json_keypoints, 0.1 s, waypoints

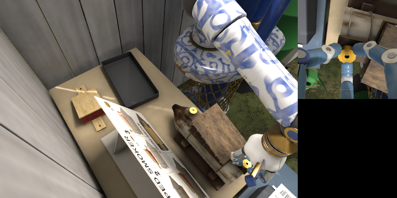R 329 470 157, 0 0 -100, -22 -97 0, 19, tips 0 -18 145, 15 9 145, -16 9 145. Base. Camera 642 451 719, -29 -47 -83, -85 53 -1
{"arm": {"points": [329.4, 469.1, 276.8, 333.7, 488.8, 156.9, 324.9, 450.5, 156.7], "thumb": [0.0, -17.8, 144.9], "index": [14.6, 8.7, 145.3], "middle": [-16.1, 8.6, 145.1]}, "base": [0.0, 0.0, 0.000]}

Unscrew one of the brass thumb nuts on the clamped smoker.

{"arm": {"points": [329.5, 469.2, 278.8, 331.7, 482.9, 158.9, 326.9, 456.3, 158.8], "thumb": [0.0, -18.7, 144.9], "index": [15.1, 8.2, 145.3], "middle": [-15.7, 9.0, 145.2]}}
